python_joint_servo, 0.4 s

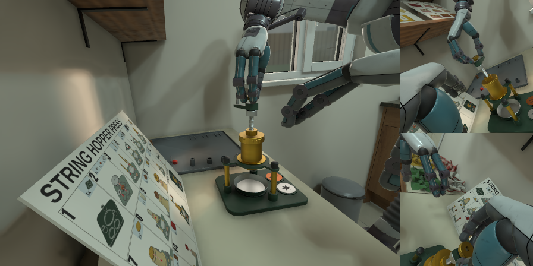R joints 139 43 -122 123 84 -37 31, 594 -30 291, 1 -1 -100, 62 79 0, 29, tips 21 33 153, 34 83 155, 9 82 154. L joints -19 110 15 133 44 2 41, 535 192 234, 26 -36 -90, -51 73 -45, 119, tips 21 14 152, 30 -130 154, 6 -130 154. Torso joints 516. Base. Camera 742 435 344, -1 -95 -30, -100 4 -7
right.servo_j([2.426, 0.758, -2.125, 2.152, 1.468, -0.651, 0.547])
right.gripper.move(0.029)
right.move_thumb(0.021, 0.033, 0.153)
right.move_index(0.034, 0.083, 0.155)
right.move_middle(0.009, 0.082, 0.154)
left.servo_j([-0.331, 1.922, 0.253, 2.322, 0.769, 0.041, 0.709])
left.gripper.move(0.119)
left.move_thumb(0.021, 0.014, 0.152)
left.move_index(0.030, -0.130, 0.154)
left.move_middle(0.006, -0.130, 0.154)
torso.move(0.516)
base.move(0.000, 0.000, 0.000)

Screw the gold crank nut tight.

right.servo_j([2.291, 0.788, -1.984, 2.028, 1.927, -0.718, -0.256])
right.move_index(0.034, 0.082, 0.155)
left.servo_j([-0.324, 1.923, 0.248, 2.323, 0.770, 0.042, 0.710])
left.move_thumb(0.021, 0.013, 0.152)
